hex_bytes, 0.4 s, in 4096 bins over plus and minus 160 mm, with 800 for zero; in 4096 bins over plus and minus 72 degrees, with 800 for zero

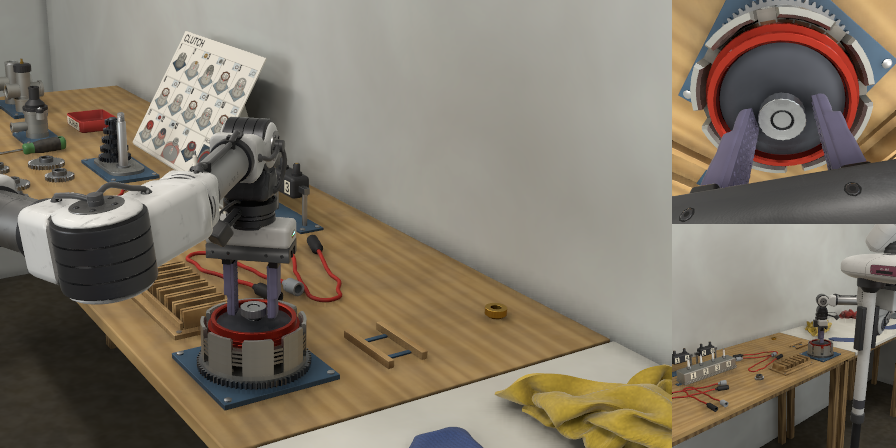R -104 556 1264, 1 100 1, -98 1 17, 43. Base. Camera 648, 0 33 94, 100 -1 0

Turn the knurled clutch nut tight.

8007FF7FF8097F825A9AE800800800
